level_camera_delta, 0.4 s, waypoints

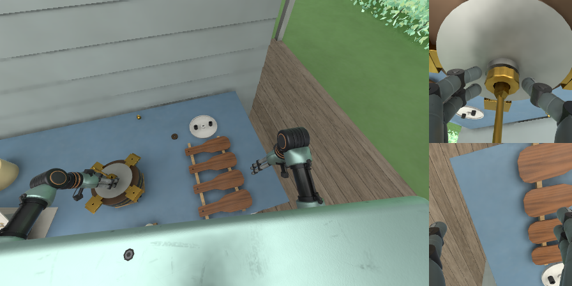R 238 671 265, 0 100 0, -99 0 -10, 126, tips 0 -75 146, 12 74 147, -12 74 147. L -477 748 245, 23 91 34, -90 6 44, 47, tips 0 34 145, 12 -30 146, -12 -31 146. Base. Camera 917, 0 87 50, 100 0 0

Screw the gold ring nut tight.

R500500500 L502500501500429500505t500501501i500496501m500497501 B500500500
